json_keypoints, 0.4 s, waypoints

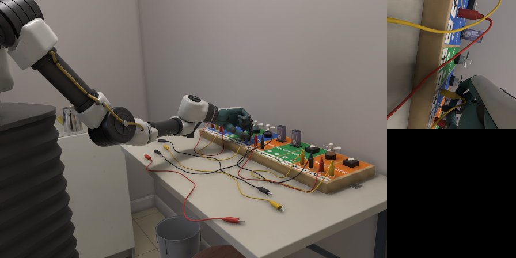R 543 -549 915, -12 -87 -48, 99 -16 3, 0, tips 17 35 106, 20 56 108, 7 45 65, -10 43 58, -22 41 52. Base. Camera -508 -877 1261, 85 44 -28, 45 -89 -5
{"arm": {"points": [557.9, -444.9, 972.7, 532.9, -547.7, 915.2, 553.1, -550.9, 915.7], "thumb": [17.2, 35.3, 106.0], "index": [19.8, 56.5, 108.0], "middle": [6.5, 45.0, 65.1], "ring": [-9.9, 42.6, 57.5], "little": [-21.9, 41.4, 52.5]}, "base": [0.0, 0.0, 0.000]}

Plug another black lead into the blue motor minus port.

{"arm": {"points": [557.7, -444.9, 971.4, 532.7, -547.7, 913.9, 552.7, -550.9, 914.4], "thumb": [20.0, 52.3, 96.0], "index": [22.5, 40.2, 96.8], "middle": [6.5, 45.0, 63.1], "ring": [-9.9, 43.5, 56.2], "little": [-21.5, 41.6, 52.3]}}
